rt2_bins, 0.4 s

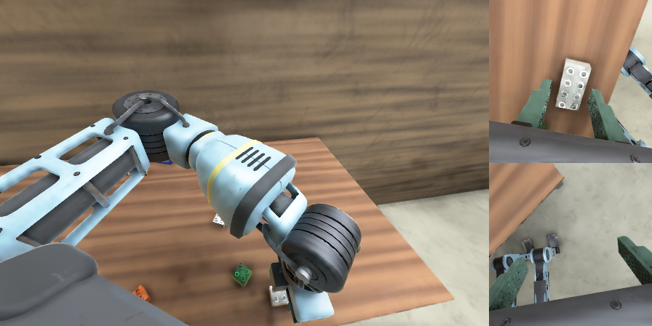R 362 -350 201, 1 0 -100, 0 -100 0, 110. L 335 -20 41, 0 1 -100, -88 -47 0, 46. Base. Head 21 42. Camera 222 30 456, 69 27 -67, 36 -93 0

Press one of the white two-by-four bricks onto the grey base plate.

0 128 128 128 128 128 128 0 127 127 115 128 128 128 242 128 128 128 128 128
